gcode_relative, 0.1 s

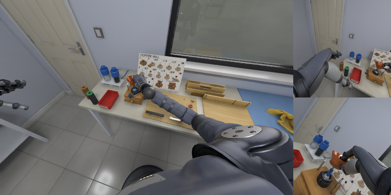R 668 -183 196, 66 1 -75, 75 1 66, 0, tips 15 41 124, 24 54 125, 8 55 126, -10 43 56, -22 42 51. L 542 296 401, 28 -70 -65, -95 -12 -28, 96, tips 15 12 123, 21 -106 124, 4 -106 125, -13 -107 122, -28 -104 102. Base. Head -24 49. Camera 121 -32 672, 60 -27 -75, -41 -91 0

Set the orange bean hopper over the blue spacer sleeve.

T1 G91 G1 X0.9 Y0.2 Z-11.0
